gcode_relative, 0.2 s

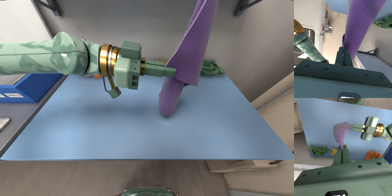R 494 -90 1196, 1 0 -100, -34 94 0, 3. L 446 -55 1026, 1 -99 -17, 100 0 1, 3. Base. Head 0 50. Camera 240 0 1167, 64 0 -77, 0 -100 0

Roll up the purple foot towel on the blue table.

T1 G91 G1 X0.0 Y-0.6 Z0.1 A0.3 B-0.2 C-1.5 S1.6
T2 G91 G1 X0.4 Y3.0 Z1.4 A0.7 B-0.2 C-0.2 S0.0
